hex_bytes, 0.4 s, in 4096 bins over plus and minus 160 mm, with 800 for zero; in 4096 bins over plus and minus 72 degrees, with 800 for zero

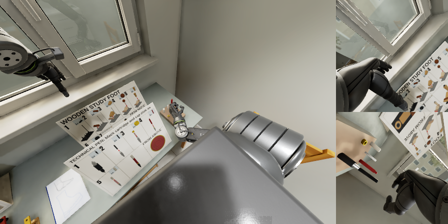R 66 541 432, 45 2 89, -89 -6 45, 13, tips 14 22 90, 15 57 92, 5 37 62, -8 34 56, -18 33 50. L -362 268 296, 0 100 0, 59 0 -81, 81, tips 13 10 103, 18 -89 104, 3 -90 105, -11 -90 102, -24 -88 86. Base. Head -36 55. Camera 710, 0 82 57, 100 0 0

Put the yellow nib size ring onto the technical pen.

7E97FC8047F08C97E9D80800800800800800800800800800800800800800800800800800800800800800000800800800800800800800800800800800800800800800800800800800800
